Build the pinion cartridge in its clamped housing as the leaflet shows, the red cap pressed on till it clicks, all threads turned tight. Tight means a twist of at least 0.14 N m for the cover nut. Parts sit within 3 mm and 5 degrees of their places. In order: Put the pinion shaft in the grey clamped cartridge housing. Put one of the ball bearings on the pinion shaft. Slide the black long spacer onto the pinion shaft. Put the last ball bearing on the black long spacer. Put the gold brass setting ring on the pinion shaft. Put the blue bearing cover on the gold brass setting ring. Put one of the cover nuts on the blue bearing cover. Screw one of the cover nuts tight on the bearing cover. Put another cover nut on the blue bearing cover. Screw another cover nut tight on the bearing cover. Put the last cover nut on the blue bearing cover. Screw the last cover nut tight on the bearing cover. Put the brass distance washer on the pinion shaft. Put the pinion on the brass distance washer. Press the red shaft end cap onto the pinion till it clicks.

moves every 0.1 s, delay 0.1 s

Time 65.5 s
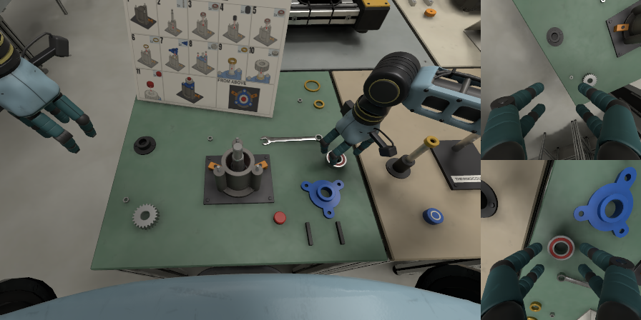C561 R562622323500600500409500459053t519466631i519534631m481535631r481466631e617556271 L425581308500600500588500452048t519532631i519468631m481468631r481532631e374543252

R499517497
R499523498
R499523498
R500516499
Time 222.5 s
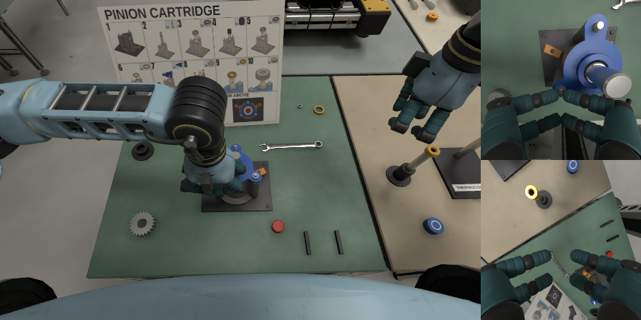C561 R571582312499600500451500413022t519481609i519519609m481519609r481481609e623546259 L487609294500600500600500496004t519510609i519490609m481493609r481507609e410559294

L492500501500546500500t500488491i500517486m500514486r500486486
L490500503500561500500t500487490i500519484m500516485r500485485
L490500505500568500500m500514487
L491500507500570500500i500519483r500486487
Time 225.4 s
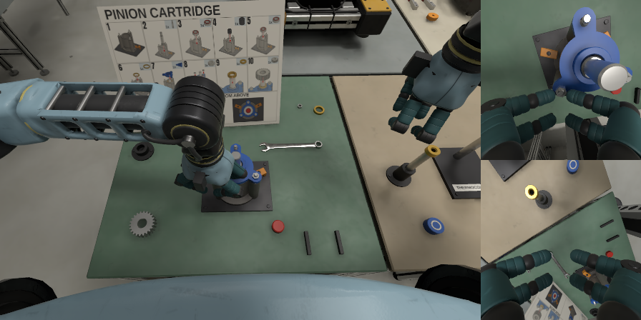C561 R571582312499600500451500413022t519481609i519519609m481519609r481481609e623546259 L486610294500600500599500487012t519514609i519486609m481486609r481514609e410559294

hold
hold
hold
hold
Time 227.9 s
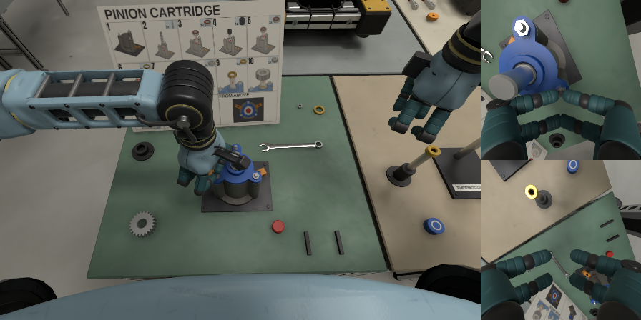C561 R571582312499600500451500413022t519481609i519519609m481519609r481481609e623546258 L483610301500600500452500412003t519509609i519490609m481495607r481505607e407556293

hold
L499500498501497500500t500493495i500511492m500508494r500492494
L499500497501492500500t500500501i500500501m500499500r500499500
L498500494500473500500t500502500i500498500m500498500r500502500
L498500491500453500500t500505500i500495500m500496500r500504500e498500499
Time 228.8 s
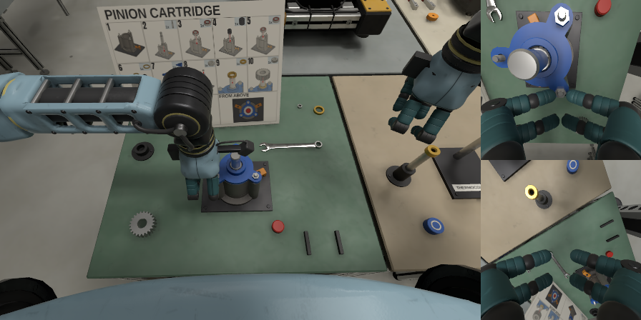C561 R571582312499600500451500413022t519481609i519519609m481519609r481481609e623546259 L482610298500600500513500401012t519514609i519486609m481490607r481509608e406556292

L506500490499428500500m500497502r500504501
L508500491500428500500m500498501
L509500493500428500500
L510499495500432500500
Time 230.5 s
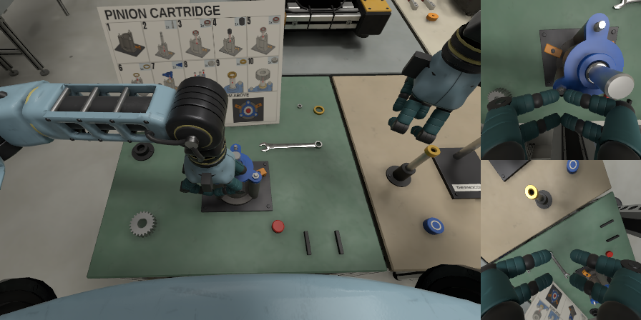C561 R571582312499600500451500413022t519481609i519519609m481519609r481481609e623546259 L487610294500600500600500496004t519511609i519490609m481493609r481507609e411560294

L494500501500536500500t500492495i500512492m500509491r500491491
L491500502500554499500t500488491i500517486m500515485r500485485
L490500504500565499500t500487490i500519484m500515486r500485486
L490500506500569500500
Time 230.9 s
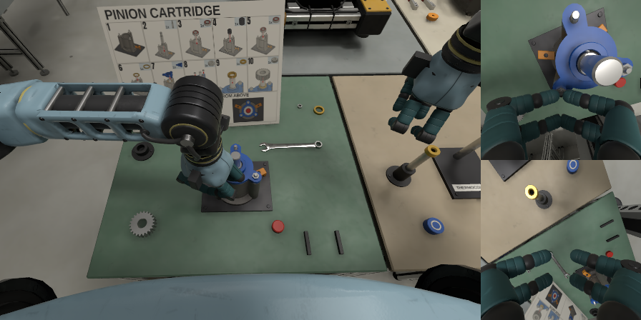C561 R571582312499600500451500413022t519481609i519519609m481519609r481481609e623546259 L485610295500600500590500457003t519510609i519490609m481495607r481505607e409559294

L492500507501570500500e492491497
L494500509501571500500
L496500509500570500500
L498500510500570500500
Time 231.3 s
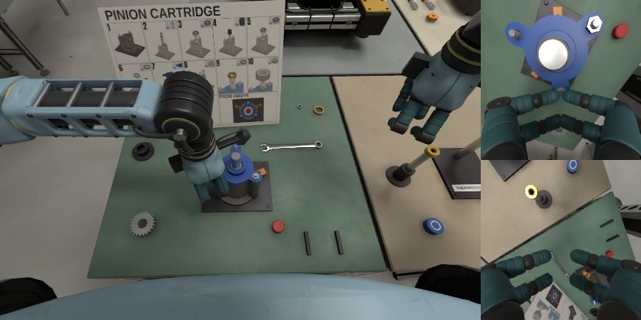C561 R571582312499600500451500413022t519481609i519519609m481519609r481481609e623546258 L483610297500600500541500409003t519510609i519491609m481495607r481505607e406557292

L500500510500570500500
L501500508501559500500
L501500504501538500500
hold
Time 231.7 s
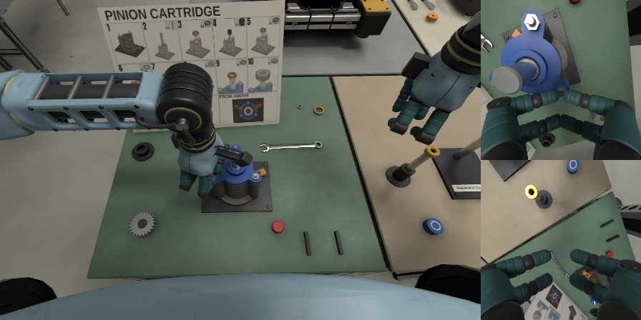C561 R571582312499600500451500413022t519481609i519519609m481519609r481481609e623546258 L482610301501600500466500406003t519510609i519490609m481495607r481505607e406556293

hold
hold
hold
L499500498500497500500t500490493i500515488m500511491r500489491
L499500497500492500500t500497497i500506496m500504497r500496497
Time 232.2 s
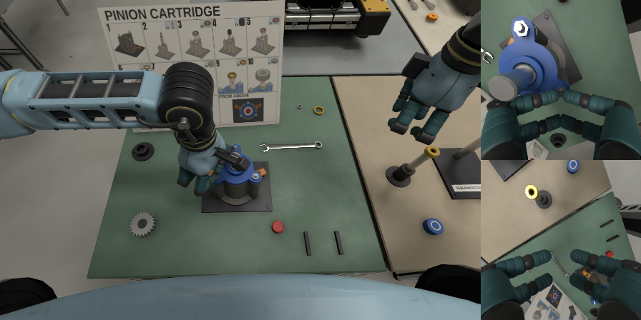C561 R571582312499600500451500413022t519481609i519519609m481519609r481481609e623546258 L483610301500600500451500413003t519509609i519490609m481495607r481505607e406555293

L498500494500473500500t500501500i500499500m500499500r500501500
L497500491500453500500t500504500i500496500m500497500r500503500
L498500488500437500500t500505500i500495500m500496499r500504499
L500500488500430500500t500503500m500497499r500503499
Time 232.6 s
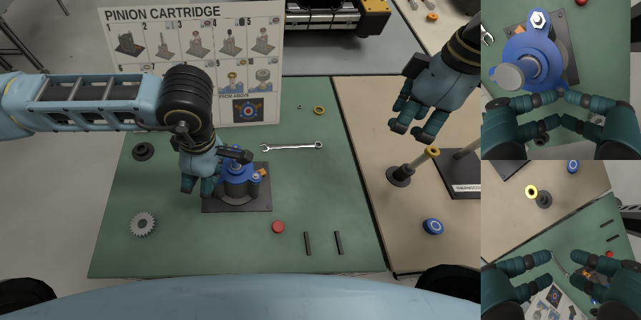C561 R571582312499600500451500413022t519481609i519519609m481519609r481481609e623546258 L482610300500600500474500403005t519511609i519489609m481493608r481507608e406556292

L502500488500428500500i500498500m500495500r500505500
L504500489500428500500m500496501r500504501e504504502
L506500490500428500500m500496502r500504502e505504503
L508500492500428500500e507504504
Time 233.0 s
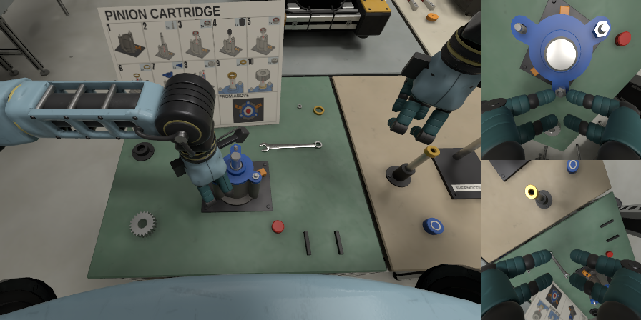C561 R571582312499600500451500413022t519481609i519519609m481519609r481481609e623546258 L483610296500600500560500420012t519514609i519486609m481488607r481512607e407558293

L509500493500428500500e510504505
L510499495500432500500e510505505
L507499497500451500500
L504499498500473500500
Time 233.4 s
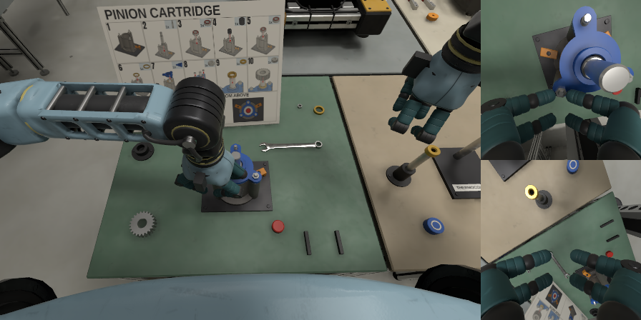C561 R571582312499600500451500413022t519481609i519519609m481519609r481481609e623546259 L486610294500600500599500487012t519514609i519486609m481486609r481513609e410559294

hold
L499500499
hold
hold
L499500499500502499500t500495500i500505500m500505500r500495500
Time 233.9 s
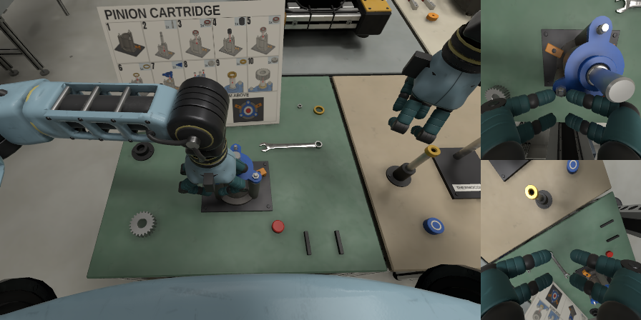C561 R571582312499600500451500413022t519481609i519519609m481519609r481481609e623546259 L487610294500600500600500502012t519514609i519486609m481486609r481513609e411559295

L499500499500503500500
L498500499500504500500t500495500i500505500
L498500499500505500500t500501500i500505500m500505500r500495500
L498500499500505500500t500501500i500500499m500505500r500495500
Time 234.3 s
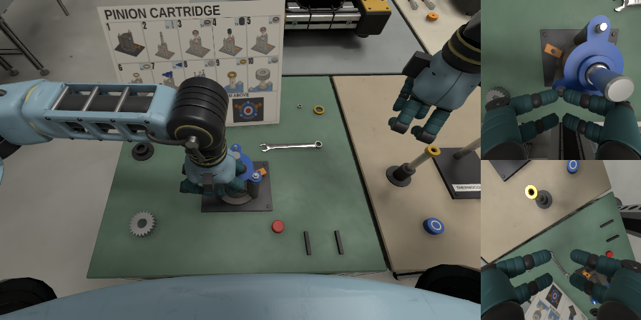C561 R571582312499600500451500413022t519481609i519519609m481519609r481481609e623546259 L487610294500600500600500500004t519510609i519490609m481490609r481509609e411559295

L498500499500508500500i500500499m500505500
L495500500500526500500t500494497i500507495m500505496r500495496
L492500501500546500500t500490493i500514489m500511489r500489489
L490500503500561500500t500487489i500519483m500515483r500484483
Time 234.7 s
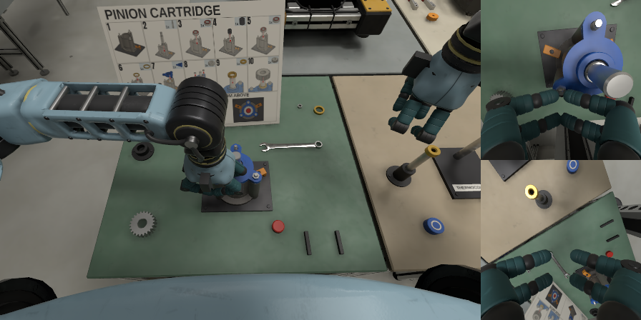C561 R571582312499600500451500413022t519481609i519519609m481519609r481481609e623546259 L486610294500600500599500488004t519510609i519490609m481494609r481506609e410559294

L490500505500568500500m500514485r500485485
L491500507500570500500m500514487r500486487
L493500508500570500500
L495500509500570500500
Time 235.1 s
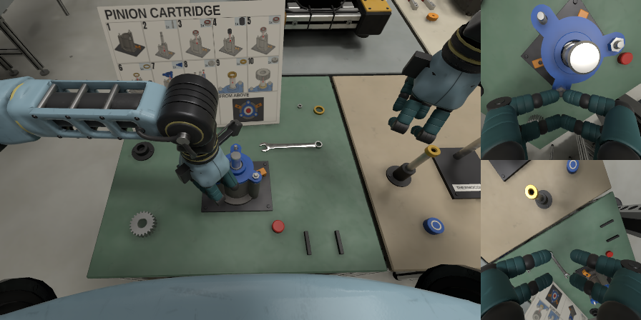C561 R571582312499600500451500413022t519481609i519519609m481519609r481481609e623546259 L483610296500600500566500425003t519510609i519490609m481495607r481505607e407557293

L497500510500570500500
L499500510500571500500
L501500509500567500500
L502500506501548500500
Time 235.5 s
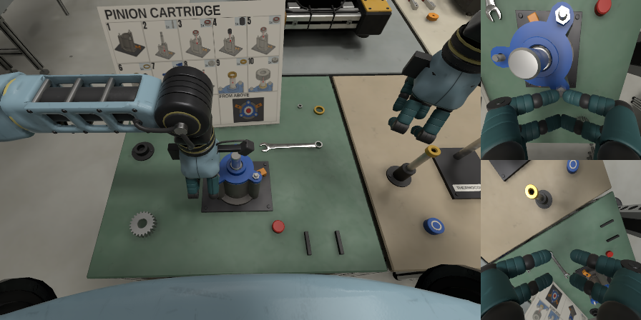C561 R571582312499600500451500413022t519481609i519519609m481519609r481481609e623546258 L482610299500600500493500400003t519510609i519490609m481495607r481505607e406556292

L501500502501527500500
hold
hold
L499500498500500500500
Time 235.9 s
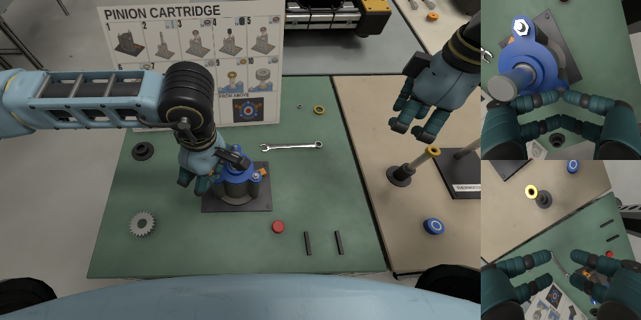C561 R571582312499600500451500413022t519481609i519519609m481519609r481481609e623546258 L483610301500600500452500412003t519510609i519490609m481495607r481505607e407555293

hold
L499500498500498500500t500493495i500510492m500507494r500492494
L499500498500496500500t500500499i500499500m500501500r500501500
L499500496500483500500t500502500i500498500m500498500r500502500
L498500492500463500500t500505500i500495500m500496500r500504500
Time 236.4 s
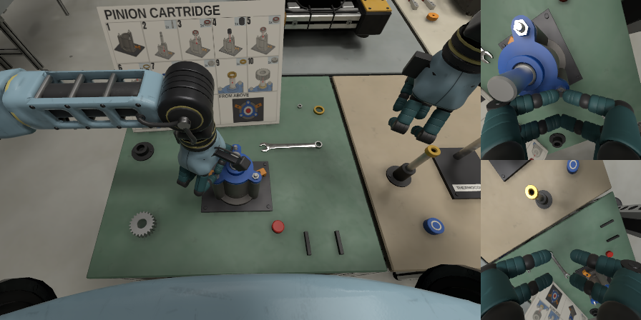C561 R571582312499600500451500413022t519481609i519519609m481519609r481481609e623546258 L483610301500600500452500412003t519510609i519490609m481495607r481505607e407555293

L498500490500444500500
L498500488500433500500t500502500i500497500m500495500r500504500e499501499
L500500488500429500500i500499500m500495501r500504501
L503499488500428500500r500504501
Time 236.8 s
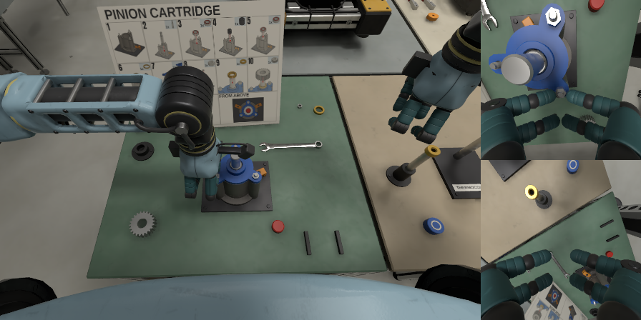C561 R571582312499600500451500413022t519481609i519519609m481519609r481481609e623546258 L482610299500600500503500400012t519514609i519486609m481491607r481509607e406556293

L505499490500428500500m500497501r500503501
L507500491500428500500r500502501
L509500492500428500500t500501500m500499501
L510500494500428500500
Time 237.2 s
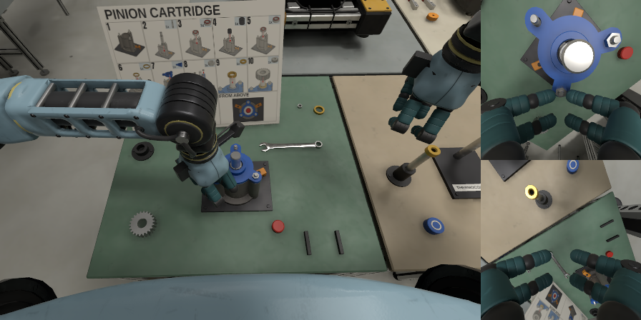C561 R571582312499600500451500413022t519481609i519519609m481519609r481481609e623546259 L483610296500600500568500426012t519513609i519486609m481487608r481513608e408557293

L508499496500440500500
L505500498500462500500
hold
L500500499
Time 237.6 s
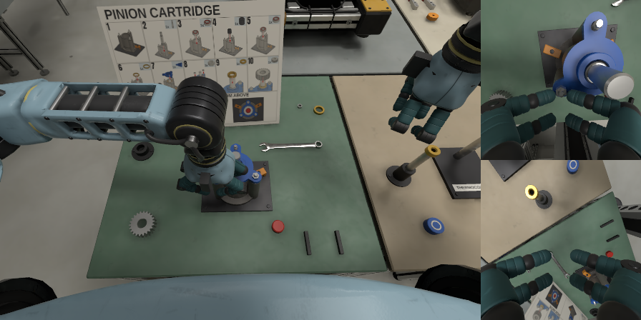C561 R571582312499600500451500413022t519481609i519519609m481519609r481481609e623546259 L487610294500600500600500498012t519514609i519486609m481486609r481514609e410559294

hold
hold
L499499499500502500500t500495500i500505500m500505500r500495500
L499499499500503500500
